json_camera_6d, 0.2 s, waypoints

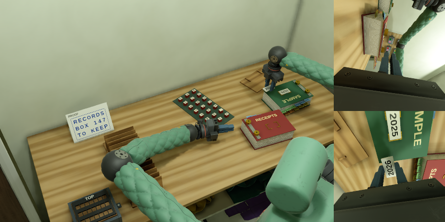R 545 -129 1943, 1 71 70, 48 62 -63, 29. L 309 81 1756, 99 -12 11, -1 -72 -69, 7. Base. Camera 1388, -1 -72 -70
{"right": {"position": [0.545, -0.129, 1.943], "rotation": [0.877, -0.344, 0.336, 0.481, 0.615, -0.625], "gripper": 0.029}, "left": {"position": [0.309, 0.081, 1.756], "rotation": [-0.159, -0.683, 0.713, -0.009, -0.721, -0.693], "gripper": 0.007}, "base": [0.000, 0.000, 0.000]}

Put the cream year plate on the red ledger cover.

{"right": {"position": [0.541, -0.088, 1.904], "rotation": [0.893, -0.315, 0.321, 0.449, 0.620, -0.643], "gripper": 0.000}, "left": {"position": [0.309, 0.081, 1.756], "rotation": [-0.160, -0.683, 0.713, -0.009, -0.721, -0.693], "gripper": 0.008}, "base": [0.000, 0.000, 0.000]}
